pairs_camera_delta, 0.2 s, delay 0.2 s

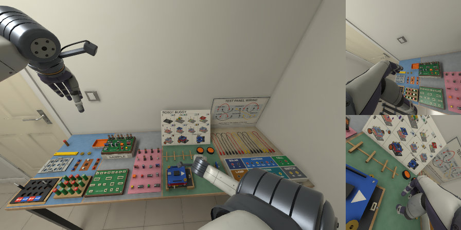R 157 334 734, 15 80 58, 15 -60 79, 14, tips 15 26 124, 15 67 125, 6 44 74, -10 40 66, -21 39 60. L -335 -46 413, 0 82 57, 61 46 -65, 96, tips 15 12 123, 21 -106 124, 4 -106 125, -13 -107 122, -28 -104 102. Base. Camera 788, 0 -82 -57

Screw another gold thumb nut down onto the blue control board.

R: position x=+97 y=+21 z=+11 rotation rx=-0.6 ry=-11.9 rz=-13.5 grip=-1 thumb thumb_x=+0 thumb_y=+0 thumb_z=+0 index index_x=+0 index_y=+0 index_z=+0 middle middle_x=+0 middle_y=+0 middle_z=+0 ring ring_x=+0 ring_y=+0 ring_z=+0 little little_x=+0 little_y=+0 little_z=+0 | L: position x=+0 y=+0 z=+0 | base forward=+0 left=+0 turn_left=+0.0
